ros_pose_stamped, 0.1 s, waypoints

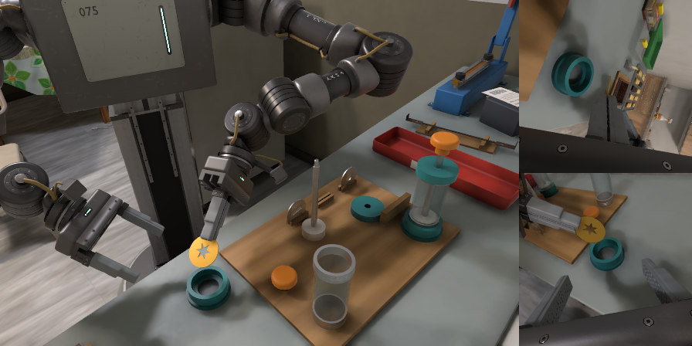R 513 -61 90, 42 73 -54, 87 -50 0, 92. L 529 49 102, 62 -57 -54, 33 -43 84, 1. Camera 988 -2 544, -78 25 -58, 34 94 -5
right_pose: {position: {x: 0.5127, y: -0.0608, z: 0.0898}, orientation: {x: -0.759, y: -0.440, z: -0.414, w: 0.241}}
right_gripper: {position: 0.0920}
left_pose: {position: {x: 0.5293, y: 0.0491, z: 0.1021}, orientation: {x: 0.818, y: 0.315, z: 0.213, w: 0.431}}
left_gripper: {position: 0.0006}

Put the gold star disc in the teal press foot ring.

right_pose: {position: {x: 0.5127, y: -0.0600, z: 0.0899}, orientation: {x: -0.759, y: -0.441, z: -0.415, w: 0.241}}
left_pose: {position: {x: 0.5429, y: 0.0428, z: 0.0712}, orientation: {x: 0.794, y: 0.366, z: 0.203, w: 0.442}}
left_gripper: {position: 0.0001}
